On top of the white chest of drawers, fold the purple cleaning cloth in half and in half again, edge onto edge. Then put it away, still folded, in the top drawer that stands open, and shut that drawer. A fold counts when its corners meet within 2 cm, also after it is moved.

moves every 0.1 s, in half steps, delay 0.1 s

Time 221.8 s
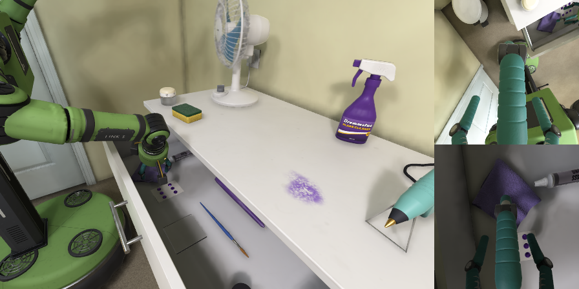C531 R445613392477587543555475579078e406537329 L411490474500600500554500416102e352468484

R508514479514494509512e504510508
R509520471519492511500
R509520469521492512506
R511518470521492512500
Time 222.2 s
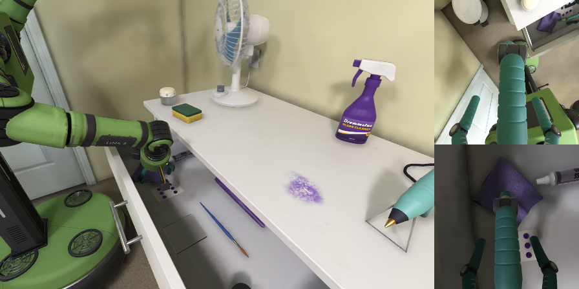C531 R446615389472583548554473579090e407538330 L411490474500600500554500416102e352468484

R509518471521492512500
R507512481
R503506491507498505500
hold
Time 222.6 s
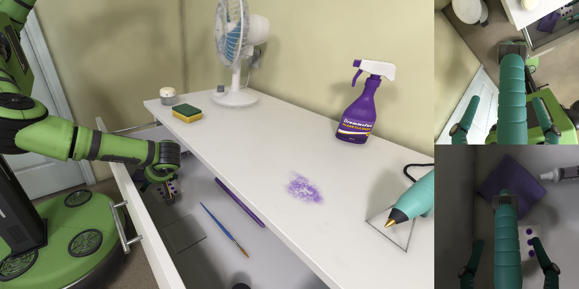C531 R447618385464575556553467578095e408544334 L411490474500600500554500416102e352468484

hold
hold
R500500504494494487490
R503500510489490477479
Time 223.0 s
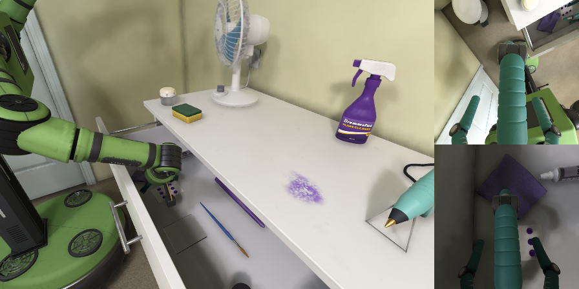C531 R448618384464574556553467578095e408545334 L411490474500600500554500416102e352468484

R503498514486486469500
R505498515485486467482
R505498515485486467500
R505498515485486467488
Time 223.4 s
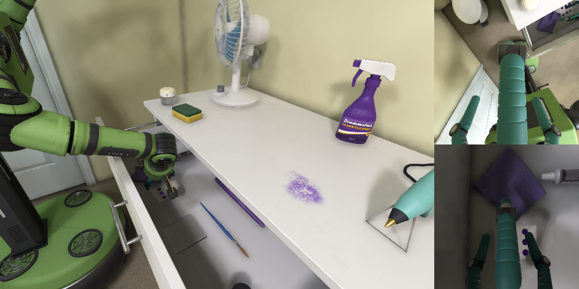C531 R448618386472583548542465584064e407540331 L411490474500600500554500416102e352468484

R505498515485486467500
R505498515485486467489
R505496515485486467500
R504496517485486467489
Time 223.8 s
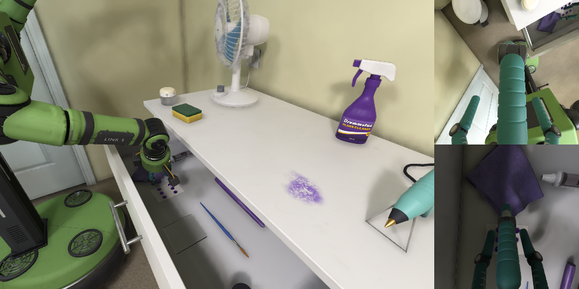C531 R449617389486591538527466590043e406536329 L411490474500600500554500416102e352468484

R507496515485486467500
R506496517485486467489
R506498517485486467500
R506500519486486469500
